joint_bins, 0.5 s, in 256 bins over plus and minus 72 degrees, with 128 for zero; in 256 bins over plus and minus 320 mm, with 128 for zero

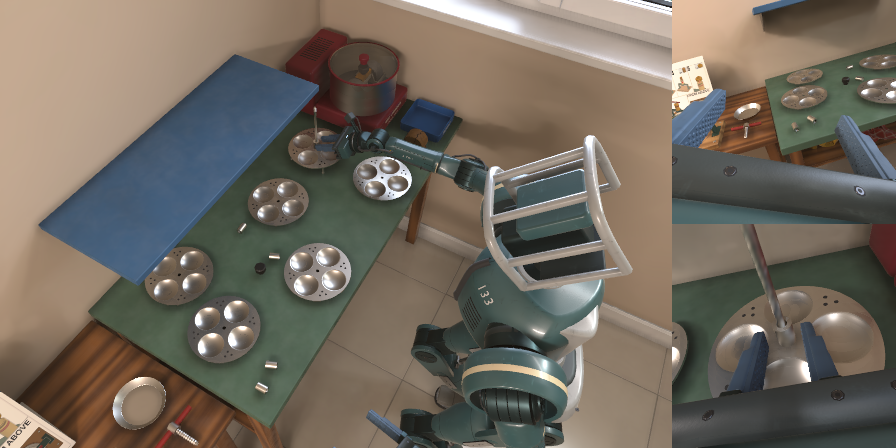R joints 24 50 -10 68 -127 26 -4, 631 -566 60, 91 -15 -40, -16 -99 -1, 34. L joints -27 16 63 144 102 -65 118, 313 345 244, 90 -43 -7, -41 -80 -44, 110. Torso joints 327. Base. Camera 286 592 1242, 15 -58 -80, -97 -25 0

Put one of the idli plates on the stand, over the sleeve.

79 130 163 161 169 92 144 120 128 128 128 128 128 128 128 255 128 128 128 128
